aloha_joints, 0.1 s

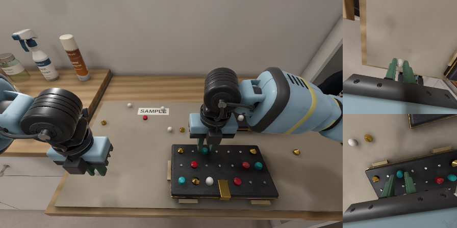R joints 102 30 -79 111 -98 99 -100, 438 -102 75, 0 -1 -100, 0 -100 1, 25. L joints 127 50 -106 133 -89 80 -100, 363 194 79, 0 0 -100, -2 -100 0, 18. Torso joints 427. Base. Head 0 46. Camera 183 1 477, 70 0 -72, 0 -100 0
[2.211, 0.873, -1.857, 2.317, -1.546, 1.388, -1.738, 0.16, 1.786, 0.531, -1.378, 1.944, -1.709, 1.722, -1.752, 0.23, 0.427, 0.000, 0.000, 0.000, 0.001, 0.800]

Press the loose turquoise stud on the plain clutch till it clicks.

[2.211, 0.731, -1.803, 2.259, -1.495, 1.401, -1.657, 0.00, 1.786, 0.529, -1.378, 1.945, -1.709, 1.723, -1.749, 0.00, 0.427, 0.000, 0.000, 0.000, 0.001, 0.800]
